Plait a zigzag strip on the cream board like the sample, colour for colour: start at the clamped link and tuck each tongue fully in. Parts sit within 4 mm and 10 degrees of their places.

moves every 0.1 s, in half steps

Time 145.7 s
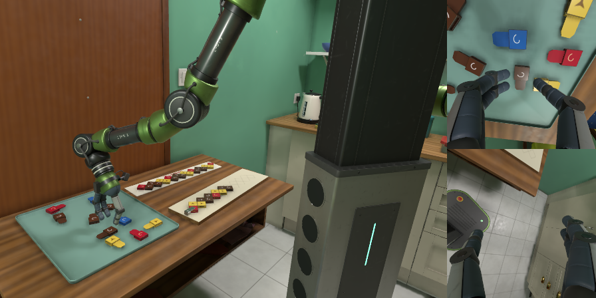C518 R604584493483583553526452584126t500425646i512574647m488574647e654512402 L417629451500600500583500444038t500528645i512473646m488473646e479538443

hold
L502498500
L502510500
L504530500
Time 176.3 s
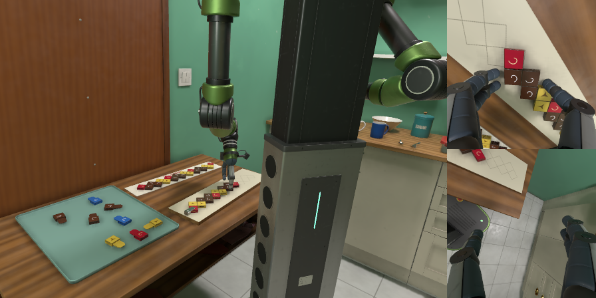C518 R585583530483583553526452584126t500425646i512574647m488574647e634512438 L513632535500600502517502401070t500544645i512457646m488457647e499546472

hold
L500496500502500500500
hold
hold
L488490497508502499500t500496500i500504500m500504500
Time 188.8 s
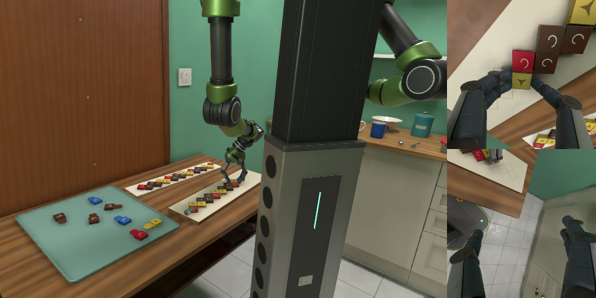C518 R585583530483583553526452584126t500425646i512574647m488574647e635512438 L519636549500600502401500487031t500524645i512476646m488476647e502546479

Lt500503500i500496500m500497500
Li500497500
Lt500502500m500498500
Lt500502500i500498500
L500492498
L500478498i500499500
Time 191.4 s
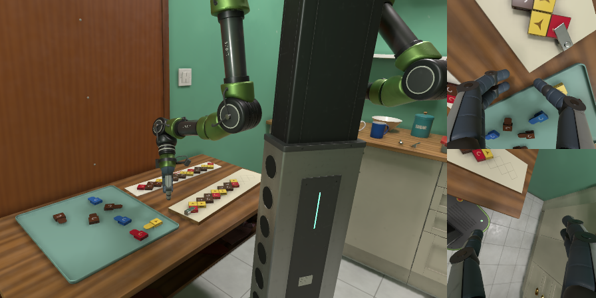C518 R585583530483583553526452584126t500425646i512574647m488574647e635512438 L455627490501600502527501404039t500529645i512472646m488473647e516544458

L474504406496438500500
L478504406498438500500
L483506411498440500500
L488508419498444500500
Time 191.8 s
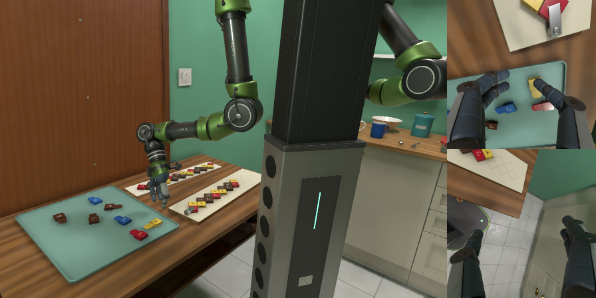C518 R585583530483583553526452584126t500425646i512574647m488574647e635512438 L452628475500600501558501419039t500529645i512472646m488473647e519544465

L493510434498452500500
L497510452498464500500
L499508470498476500500
L500506484
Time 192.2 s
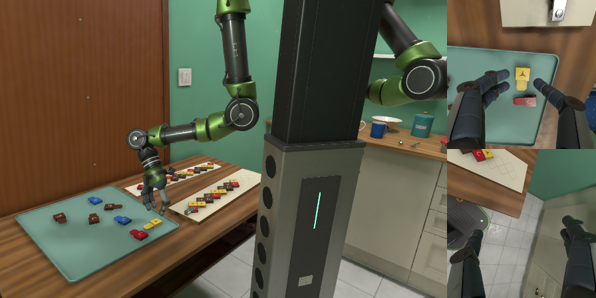C518 R585583530483583553526452584126t500425646i512574647m488574647e635512438 L451629466500600501576501435039t500529645i512472646m488473647e518544469

hold
hold
hold
L498520500
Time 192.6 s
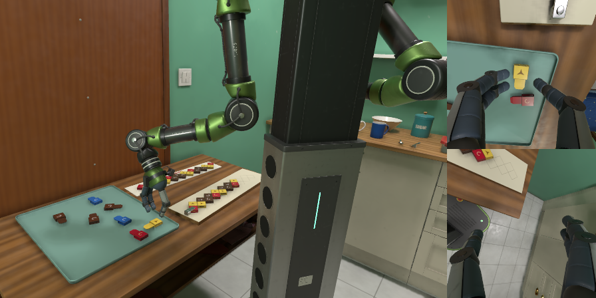C518 R585583530483583553526452584126t500425646i512574647m488574647e635512438 L451630465500600500577500436039t500529645i512472646m488473647e518544469

L498540500
L498552500
L498548502
L498536502t500497500i500502500m500503500
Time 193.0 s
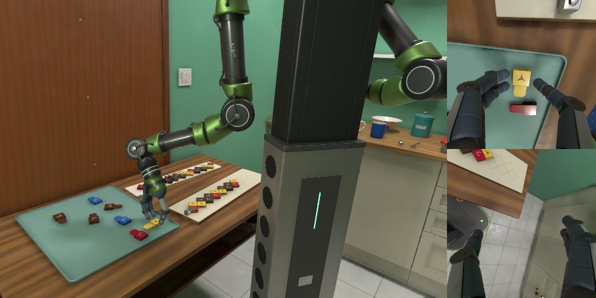C518 R585583530483583553526452584126t500425646i512574647m488574647e635512438 L450637465500600500577500436039t500529645i512472646m488473647e515545470

L500524500t500499500m500501500
L500512500t500497500m500503500
Lt500500501m500499500
hold
Lt500496500i500505500m500505500
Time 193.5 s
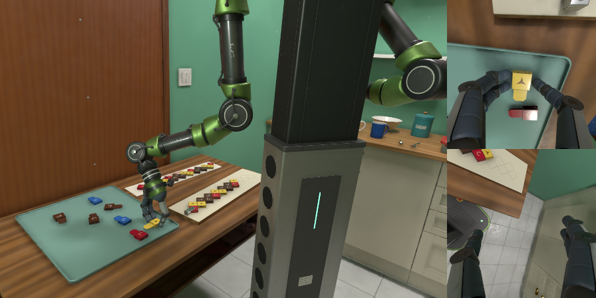C518 R585583530483583553526452584126t500425646i512574647m488574647e635512438 L450639465500600500577500436035t500526645i512474646m488475647e513545470

L500502500t500495500m500505500
hold
Lt500498500i500501500m500501500
Lt500495498i500502499m500503499
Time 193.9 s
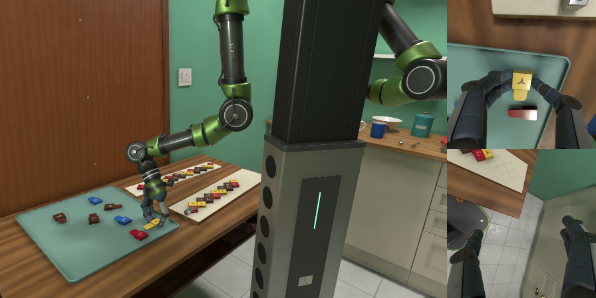C518 R585583530483583553526452584126t500425646i512574647m488574647e635512438 L450639465500600500577500436030t500524646i512477647m488477647e513545470

Li500503499
Lt500493498i500504499m500505499
Lt500494499i500505499m500504499
hold
Lt500495499
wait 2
L500488500
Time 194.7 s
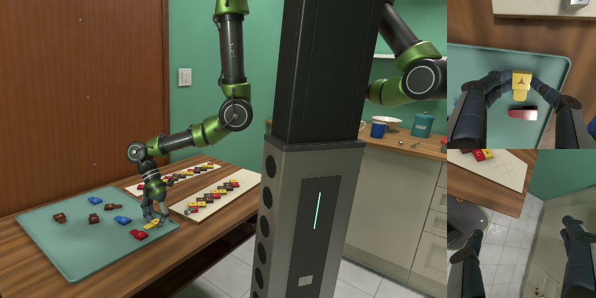C518 R585583530483583553526452584126t500425646i512574647m488574647e635512438 L450639465500600500577500436028t500523645i512478646m488478646e513545470

L498472504
L492452519498504504500
L484440540499508508500
L476442575502514516500
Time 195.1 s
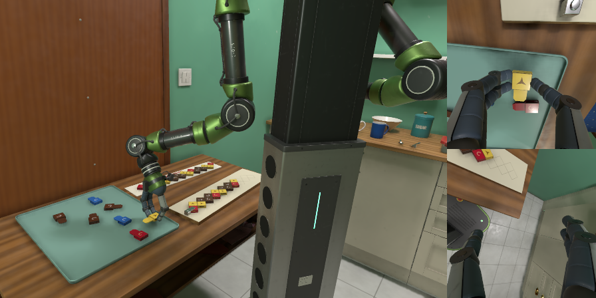C518 R585583530483583553526452584126t500425646i512574647m488574647e635512438 L449633467498600500576501435028t500523645i512478646m488478646e516545469

L472450603504520520500
L477464629508522521500
L486478642510524517500
L501488651511524511500
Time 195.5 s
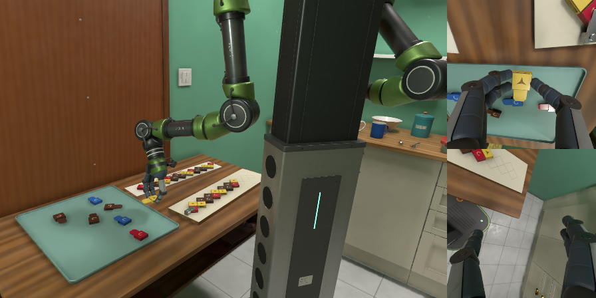C518 R585583530483583553526452584126t500425646i512574647m488574647e635512438 L445626486487599503567511427028t500523645i512478646m488478646e515544463

L518494657513526505500
L538498657512526501500
L556500657512526497500
L576500651510526495500
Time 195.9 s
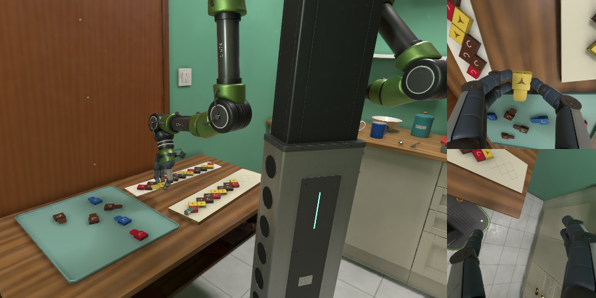C518 R585583530483583553526452584126t500425646i512574647m488574647e635512438 L449626511486598510556517419028t500523645i512478646m488478646e507545462

L591500645507524493500
L608500634507524491500
L619500624507524491500
L632500609505524491500
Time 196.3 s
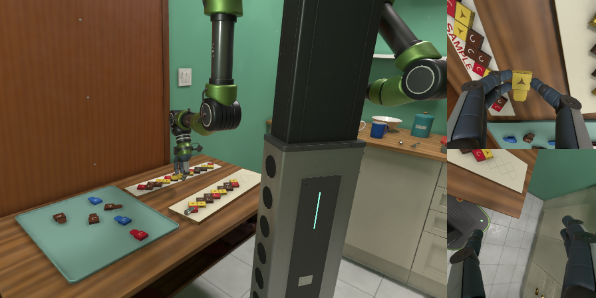C518 R585583530483583553526452584126t500425646i512574647m488574647e635512438 L466626534491598515545518412028t500523645i512478646m488478646e501546467

L643500596505522491500
L653500581503522490500
L660502568501522490500
L664502551499522490500
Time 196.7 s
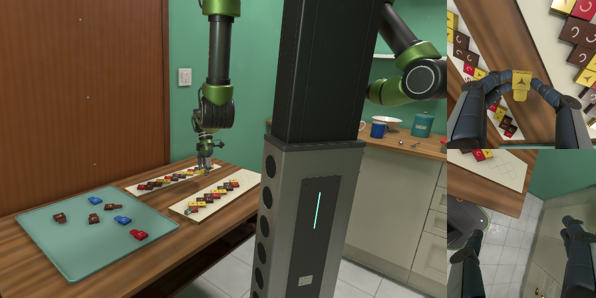C518 R585583530483583553526452584126t500425646i512574647m488574647e635512438 L490626549497598517534517408028t500523645i512478646m488478646e498546473

L669506537495520490500
L671510521489520493500
L670516511481518496500
L655522498478518500500
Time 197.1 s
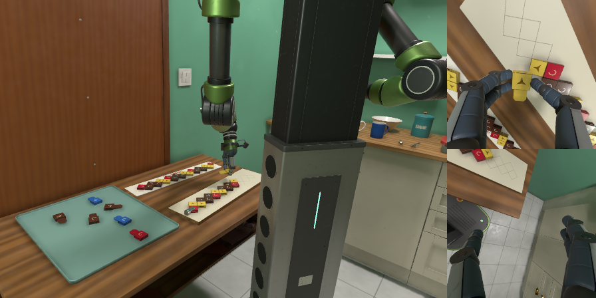C518 R585583530483583553526452584126t500425646i512574647m488574647e635512438 L517627554501599512524512404028t500523645i512478646m488478646e500546482

L634526492476514502500
L599528488480510502500
L567524489488506501500
L535518490494504501500
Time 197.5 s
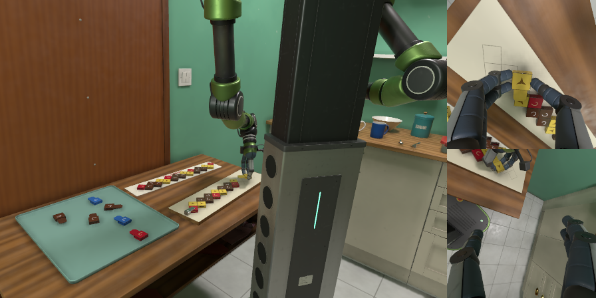C518 R585584530483583553526452584126t500425646i512574647m488574647e635512438 L535631553500600502517502401028t500523645i512478646m488478646e506543494

hold
hold
hold
hold
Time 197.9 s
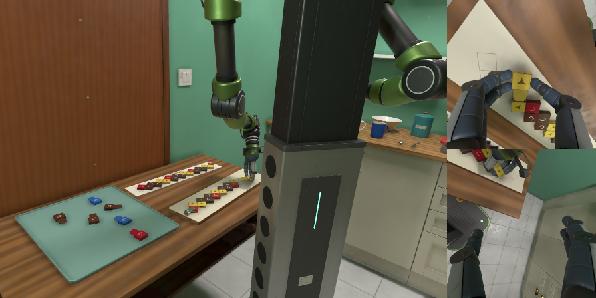C518 R585583530483583553526452584126t500425646i512574647m488574647e635512438 L538633552500600500516500401028t500523645i512478646m488478646e507543495

hold
L496510498
L492520497
L488524497
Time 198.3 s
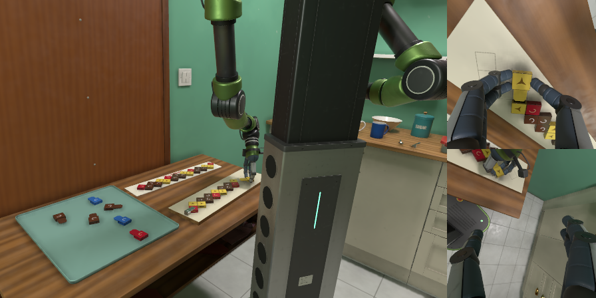C518 R585584530483583553526452584126t500425646i512574647m488574647e635512438 L537635551500600500516500401028t500523645i512478646m488478646e507543495

L486518497
L481510496
L477504494
L471502493
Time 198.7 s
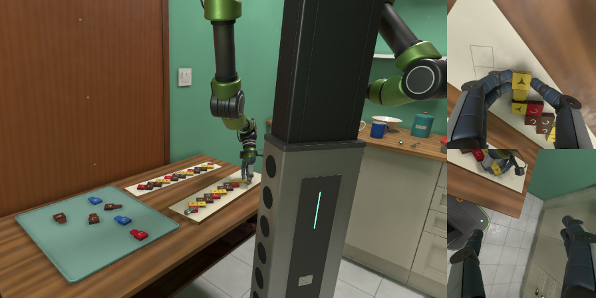C518 R585584530483583553526452584126t500425646i512574647m488574647e635512438 L534636551500600500516500401028t500523645i512478646m488478646e507543495

L465500494
L465500494
L467500493
L473500495
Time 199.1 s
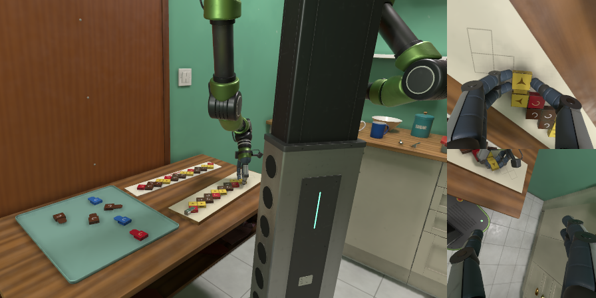C518 R585584530483583553526452584126t500425646i512574647m488574647e635512438 L529636550500600500516500401028t500523645i512478646m488478646e505543493

L479500496
hold
hold
hold
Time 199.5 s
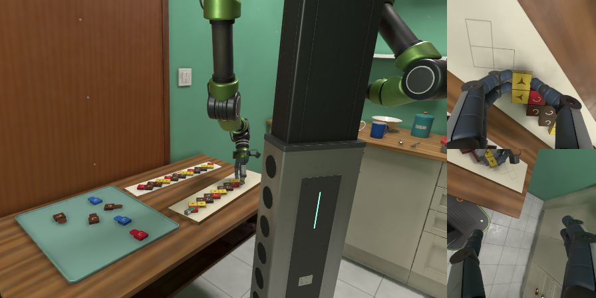C518 R585584530483583553526452584126t500425646i512574647m488574647e635512438 L527636550500600500516500401028t500523645i512478646m488478646e504544492

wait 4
L498500498
hold
hold
L500500498t500498499i500502499m500502499
Lt500501500i500501500m500501500
L500500498t500502500i500498500m500498500
Lt500503500i500497500m500497500
Lt500504500i500496500m500496500
Lt500503500
hold
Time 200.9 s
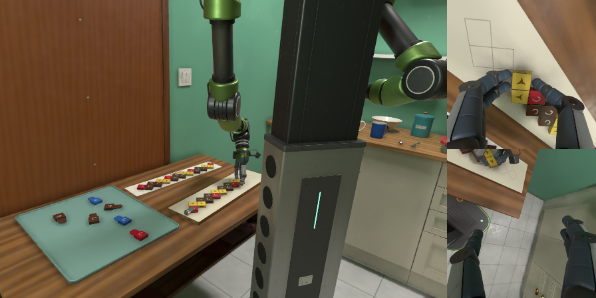C518 R585584530483583553526452584126t500425646i512574647m488574647e635512438 L527636550500600500516500401037t500527645i512474646m488474646e504544492

hold
L500492500i500499500
L500478500
L494466497504500498500m500499500
L485462489510502495500t500501500
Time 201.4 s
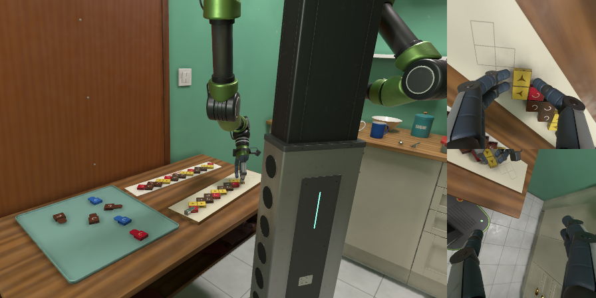C518 R585584530483583553526452584126t500425646i512574647m488574647e635512438 L527633550500600501516501401038t500528645i512473646m488473646e504544490

L462462478517506494500
L427462459526512495500
L391466441526518499500
L366474427523522506500
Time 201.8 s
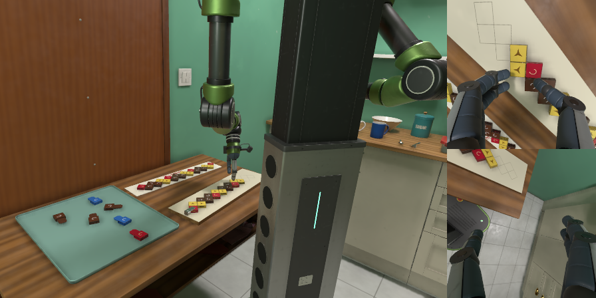C518 R585584530483583553526452584126t500425646i512574647m488574647e635512438 L515627544504599514509513401039t500528645i512473646m488473646e499546474

L353484423513526511500
L347492419506526516500
L347498421498526518500
L345502421494526519500
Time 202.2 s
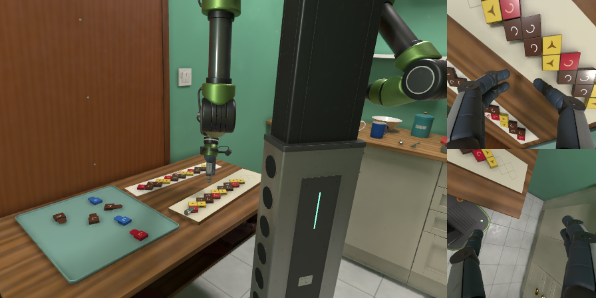C518 R585583530483583553526452584126t500425646i512574647m488574647e635512438 L490625531499598517493517402039t500528645i512473646m488473646e499545457

L345504421488526517500
L347504423484526516500
L350504425481526510500
L354504429481524506500
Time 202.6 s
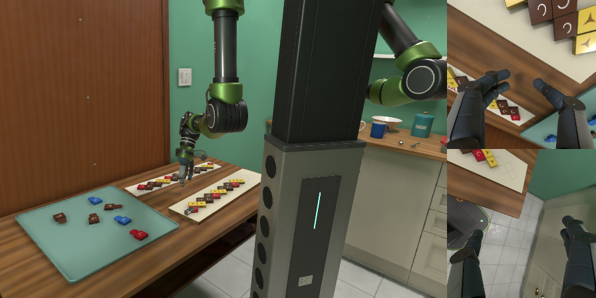C518 R585583530483583553526452584126t500425646i512574647m488574647e635512438 L465626518495599510478509403039t500529645i512473646m488473646e505544454

L356504428482524502500
L358504430484524498500
L356504428487524495500
L352504427489526495500
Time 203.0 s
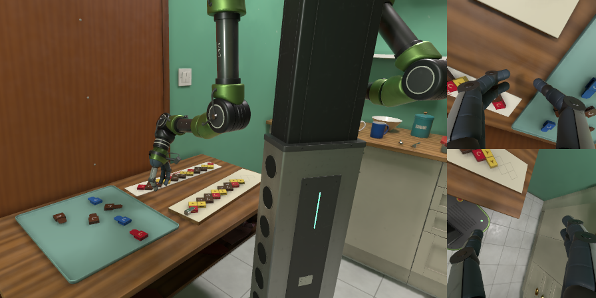C518 R585583530483583553526452584126t500425646i512574647m488574647e635512438 L442627506498600503465502406039t500529645i512473646m488473646e507545461

L347504423492526497500
L343502422494528499500
L341502420496528500500
L341500420498528500500
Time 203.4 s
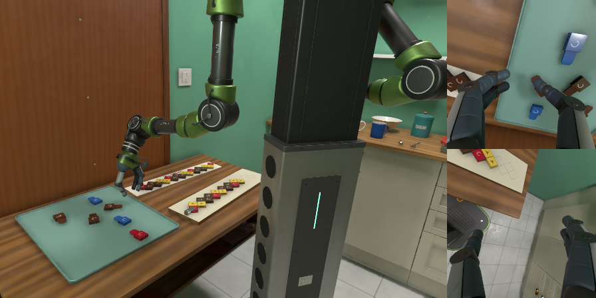C518 R585583530483583553526452584126t500425646i512574647m488574647e635512438 L417627493501600501451501413039t500529645i512473646m488473646e500546470

L341500420498528502500
L341498420498528502500
L341500420498528502500
L339500420498528502500
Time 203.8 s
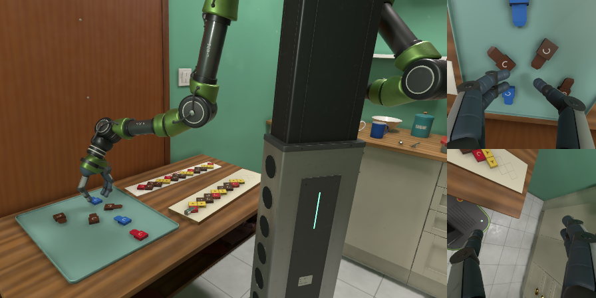C518 R585583530483583553526452584126t500425646i512574647m488574647e635512438 L391627480501600500438501421039t500529645i512473646m488473646e484545475

L350504425498526502500
L366506433500522502500
L396508448500518502500
L428508463
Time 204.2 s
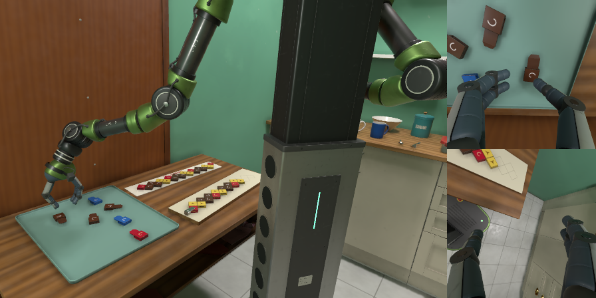C518 R584583530483583553526452584126t500425646i512574647m488574647e635512438 L372629470501600500430501429039t500529645i512473646m488473646e463539475

L460506480500508502500
hold
hold
L500498500
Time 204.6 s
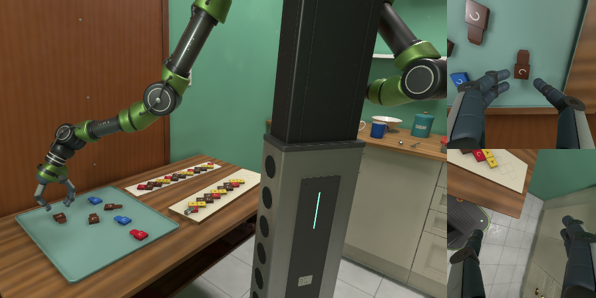C518 R584583530483583553526452584126t500425646i512574647m488574647e634512438 L367630468501600500427501431039t500529645i512473646m488473646e457537474

hold
hold
hold
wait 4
L504518502
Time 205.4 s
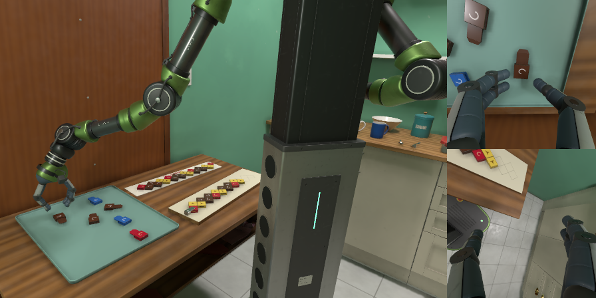C518 R584583530483583553526452584126t500425646i512574647m488574647e635512438 L367630468501600500427500431039t500529645i512473646m488473646e457537474

L504538502498500502500
L504550502
L502546502
L502534500t500497500i500502500m500503500
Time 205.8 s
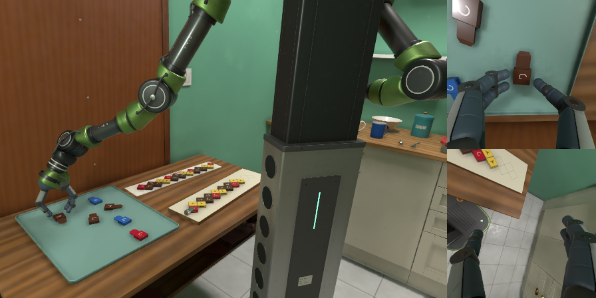C518 R584583530483583553526452584126t500425646i512574647m488574647e635512438 L367636468500600499427499431039t500529645i512473646m488473646e452534475

L502522500t500499500i500501500m500501500
Lt500497500i500502500m500502500
Lt500500501i500500501m500499500
Li500500501m500499500
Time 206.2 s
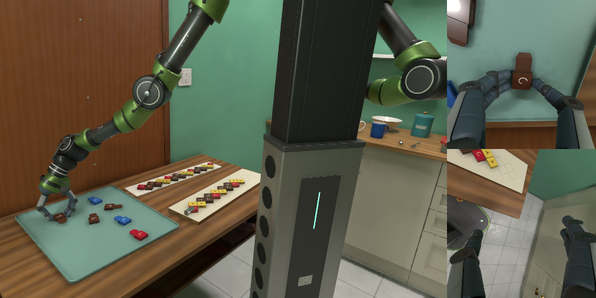C518 R584583530483583553526452584126t500425646i512574647m488574647e634512438 L367639468500600499427499431035t500526646i512475647m488474646e449532475

Lt500497500i500504500m500504500
L502500500t500494500i500505500
hold
Lt500498500i500501500m500501500
Lt500496498i500504499m500503499
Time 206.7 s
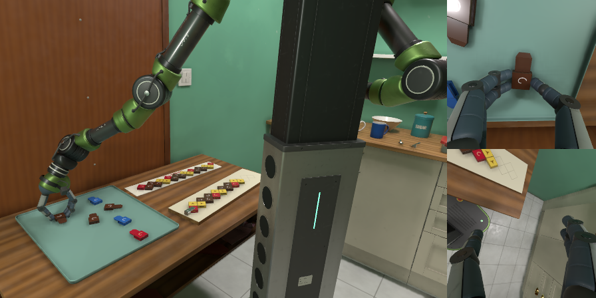C518 R585583530483583553526452584126t500425646i512574647m488574647e635512438 L367639468500600499427499431030t500523646i512477647m488477647e449532475

Lt500495498m500504499
Lt500494498i500506499m500505499
hold
hold
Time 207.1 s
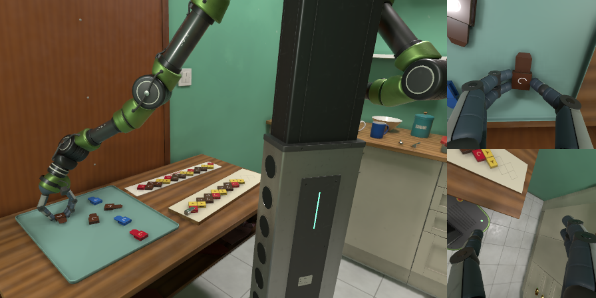C518 R585583530483583553526452584126t500425646i512574647m488574647e635512438 L367639468500600499427499431028t500523645i512477647m488477647e449532475

L502486500
L502472500
L507460505
L518456514502502500500
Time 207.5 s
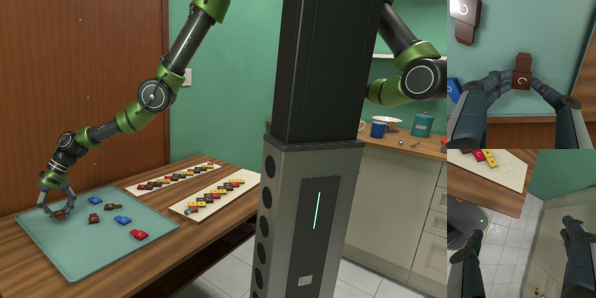C518 R584583530483583553526451584126t500425646i512574647m488574647e635512438 L367635468500600499427499431028t500523645i512478647m488477647e453534475

L540454534502504500500
L564454554500508500500
L593460579500510500500
L614470595500514500500
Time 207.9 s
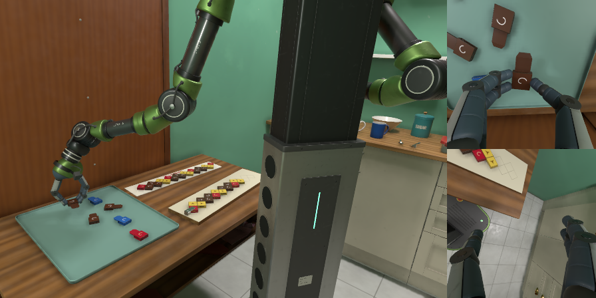C518 R584583530483583553526451584126t500425646i512574647m488574647e635512438 L378628477500600500424499435028t500523645i512478647m488477647e468541476

L629482605500514500500
L636492607500516500500
L638496606500516500500
L639500604502516500500
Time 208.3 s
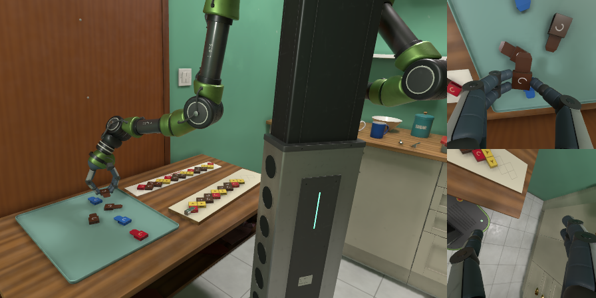C518 R585583530483583553526452584126t500425646i512574647m488574647e635512438 L399627495499600499419499442028t500523645i512478647m488477647e488546475

L639500602502514498500
L641502600502514498500
L639500598502514498500
L641502596500516498500
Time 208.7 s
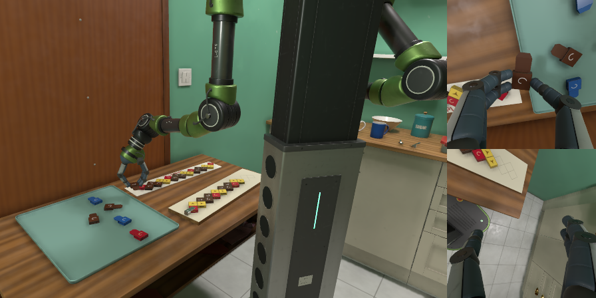C518 R585583530483583553526452584126t500425646i512574647m488574647e635512438 L419627509499600499415499447028t500523645i512478647m488477647e501546469

L636502593502516500500
L636502589502514500500
L633502585502514498500
L633502583500514498500
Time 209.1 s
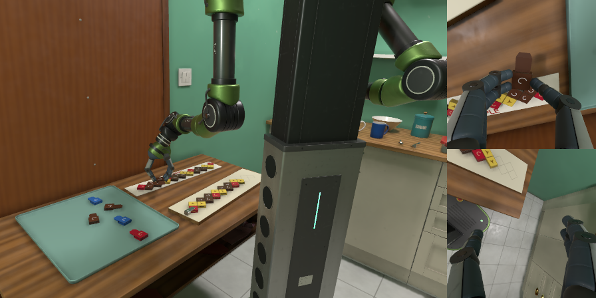C518 R585583530483583553526452584126t500425646i512574647m488574647e635512438 L444627526499600499410499456028t500523645i512478647m488477647e503546464

L633502583500514498500
L635500583502514498500
L639500582502514498500
L643502584502514498500
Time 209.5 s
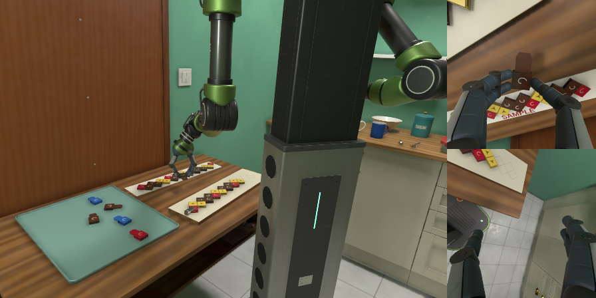C518 R585583530483583553526452584126t500425646i512574647m488574647e635512438 L466627539499600500407499463028t500523645i512478647m488477647e500546464

L647502583500514498500
L651502585500514498500
L653500583500516498500
L655500583500516498500
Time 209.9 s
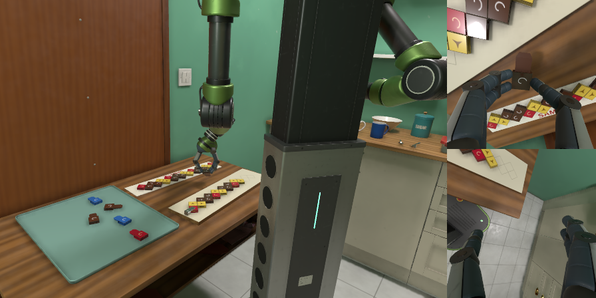C518 R585583530483583553526452584126t500425646i512574647m488574647e635512438 L491627553498600500404498471028t500523645i512478647m488477647e499546474

L657504580502516498500
L655510577502516498500
L640516568500514498500
L618522556500512498500i500506498
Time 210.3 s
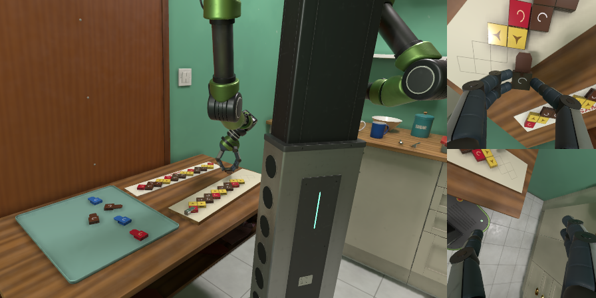C518 R585584530483583553526452584126t500425646i512574647m488574647e635512438 L515629565498600500402498479028t500523645i512478647m488477647e505544490

L583524540500508498500
L551524523
L523516510
hold
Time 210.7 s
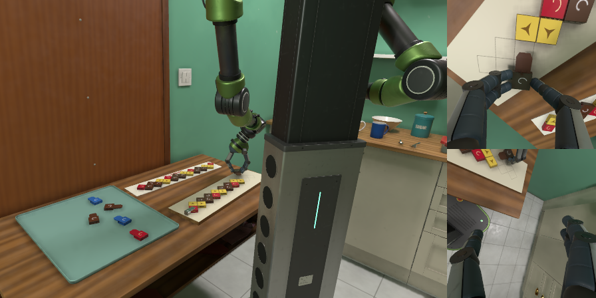C518 R585584530483583553526452584126t500425646i512574647m488574647e635512438 L524632569499600499402499482028t500523645i512478647m488477647e511541500

hold
hold
hold
hold
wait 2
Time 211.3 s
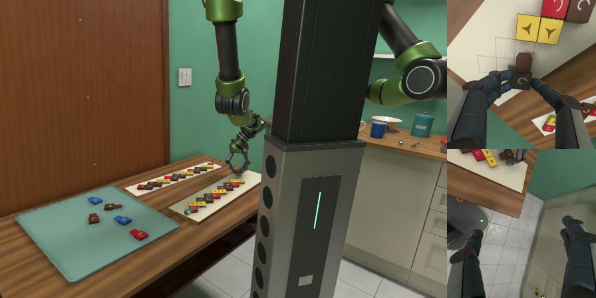C518 R585584530483583553526452584126t500425646i512574647m488574647e635512438 L524632569499600500402499482028t500523645i512478647m488477647e511541500

L498500498
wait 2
L499512494500502500500
L501522490
L503526486
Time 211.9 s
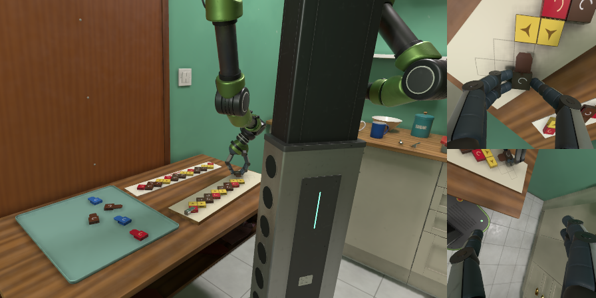C518 R585584530483583553526452584126t500425646i512574647m488574647e635512438 L524635568499600500401499483028t500523645i512478647m488477647e511541500

L502520484
L502510482
L504504476500500498500
L505502469
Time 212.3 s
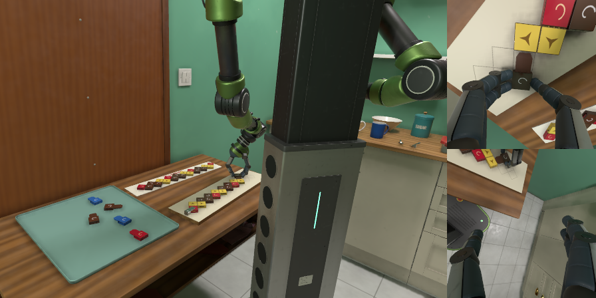C518 R585584530483583553526452584126t500425646i512574647m488574647e635512438 L524636565500600500401500483028t500523645i512478647m488477647e511541499

L504500463
L504500463
L502500466
L503500474
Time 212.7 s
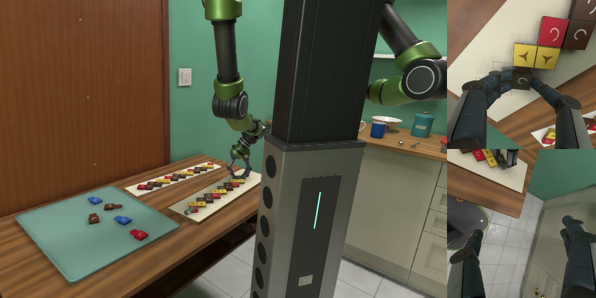C518 R585584530483583553526452584126t500425646i512574647m488574647e635512438 L525636560500600500401500483028t500523645i512478647m488477647e509543493

L502500482
L501500488
hold
hold
